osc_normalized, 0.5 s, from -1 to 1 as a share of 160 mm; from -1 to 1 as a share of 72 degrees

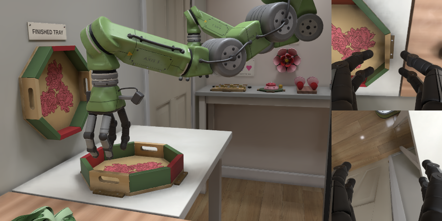R 475 -222 203, 0 0 -100, 34 94 0, 126, tips 18 -74 147, 18 74 147, -18 74 147, -18 -74 147. L 468 547 112, 0 -2 -100, 0 100 -2, 49, tips 19 32 147, 18 -33 147, -18 -33 146, -18 33 147. Base. Camera 77 1211 351, 34 -92 -20, -94 -35 -2

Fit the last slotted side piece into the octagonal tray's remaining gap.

[-0.001, -0.002, 0.000, 0.000, 0.000, 0.000, -1.00, 0.000, 0.000, 0.000, 0.000, 0.000, 0.000, 0.000, 0.000, 0.000, 0.000, 0.000, 0.000, -0.212, -0.192, 0.144, 0.000, 0.000, 0.000, 0.21, 0.000, 0.000, 0.000, 0.000, 0.000, 0.000, 0.000, 0.000, 0.000, 0.000, 0.000, 0.000, 0.000, 0.000, 0.000]
